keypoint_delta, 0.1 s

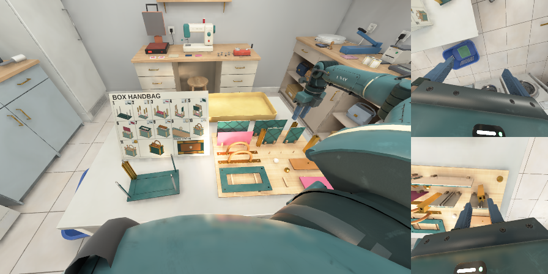R 433 426 548, 0 100 -1, 95 1 32, 36. L -547 159 125, 0 100 0, -39 0 -92, 110. Base. Head -29 46. Camera 585, 0 72 70, 100 0 0

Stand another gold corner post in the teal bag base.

R506514502501501501501500501 L500500500 E501500
